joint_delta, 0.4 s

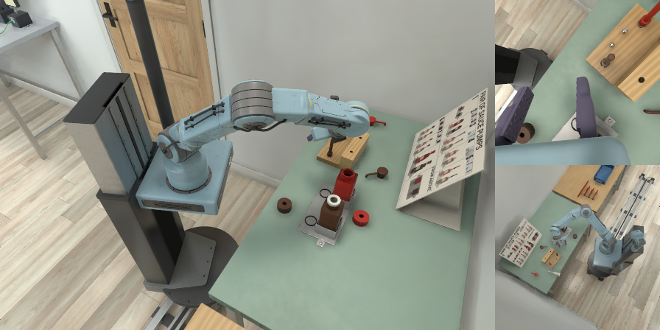R joints 34 46 55 97 -18 73 55, 536 109 180, -28 56 -78, 89 45 1, 55. Torso joints 569. Base. Camera 434 -776 925, -14 68 -72, 99 15 -4

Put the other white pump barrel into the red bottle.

R285475442469359498533500 B500500500
